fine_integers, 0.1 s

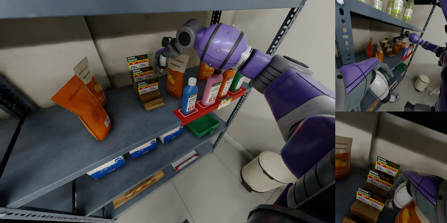R 627 -274 145, 14 25 -96, 99 -4 13, 10, tips 15 29 125, 15 64 126, 6 44 75, -10 41 66. L 241 280 214, -41 -58 -71, -82 58 0, 46, tips 15 -16 124, 23 -78 126, 6 -77 125, -10 -40 66. Base. Head -31 44. Camera 158 -43 388, 61 -37 -70, -52 -85 0
62749,-27419,14454,-21675,-21072,-4251,999,1468,2901,12466,1531,6421,12567,633,4379,7455,-987,4057,6575,24143,28020,21404,11057,-21389,4580,4622,1490,-1624,12425,2323,-7754,12587,574,-7737,12515,-1003,-4042,6620,0,0,0,-5489,7733

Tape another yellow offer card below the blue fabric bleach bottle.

62934,-27122,13253,-21676,-21072,-4253,1028,1477,2886,12468,1502,6480,12574,629,4367,7451,-989,4055,6584,24144,28019,21404,11057,-21389,4579,4621,1502,-1592,12426,2364,-7815,12566,571,-7709,12508,-1005,-4041,6629,-3,-2,0,-5479,7733
